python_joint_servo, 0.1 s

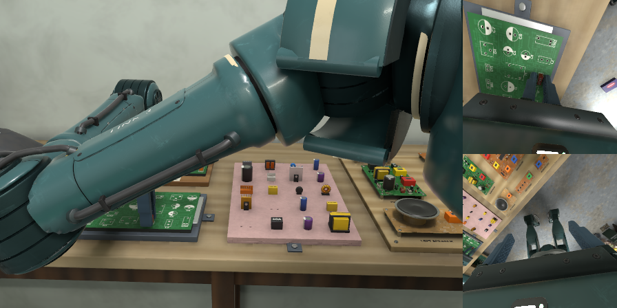R joints 131 20 -93 96 -50 97 -102, 351 -27 372, 0 0 -100, 0 -100 0, 110. L joints -55 40 63 112 65 -98 -83, 139 578 21, 0 0 -100, -86 -51 0, 15. Torso joints 332. Base. Camera -282 120 372, 78 52 -36, 55 -83 0
right.servo_j([2.289, 0.342, -1.615, 1.678, -0.874, 1.689, -1.776])
right.gripper.move(0.110)
left.servo_j([-0.952, 0.701, 1.102, 1.953, 1.128, -1.704, -1.440])
left.gripper.move(0.015)
torso.move(0.332)
base.move(0.000, 0.000, 0.000)

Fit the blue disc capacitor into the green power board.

left.servo_j([-0.956, 0.702, 1.120, 1.964, 1.137, -1.720, -1.435])
left.gripper.move(0.022)
